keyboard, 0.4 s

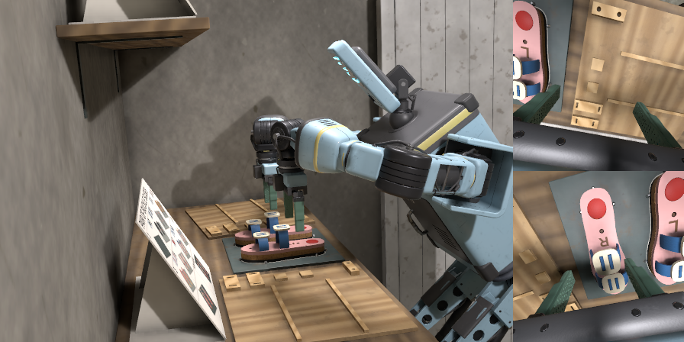R 15 433 1709, -1 100 0, 17 0 -99, 76. L 66 399 1389, 0 100 0, 15 0 -99, 110. Base. Camera 559, -1 19 98, 100 6 0

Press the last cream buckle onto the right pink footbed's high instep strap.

R> a13 r25 w85 z34
